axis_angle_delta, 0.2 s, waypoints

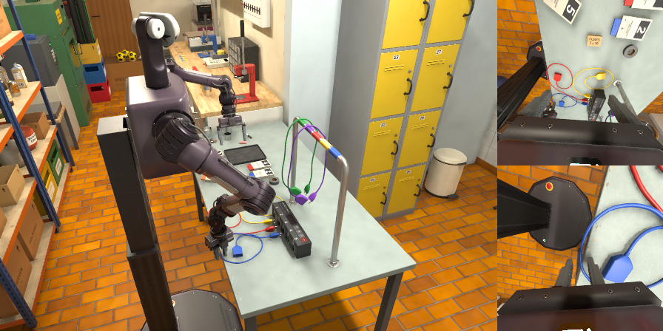R 186 -46 777, 0 -1 -100, 95 31 0, 27. L 376 403 1067, 0 -37 -93, 100 1 0, 110. Base. Camera 26 -1089 1873, 23 82 -53, 96 -29 -3

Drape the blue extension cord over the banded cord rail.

right position: 0.0 0.0 -0.6; rotation: 0.79 -0.61 0.04 0.1
left position: 0.0 0.0 0.0
base: 0.0 0.0 0.0
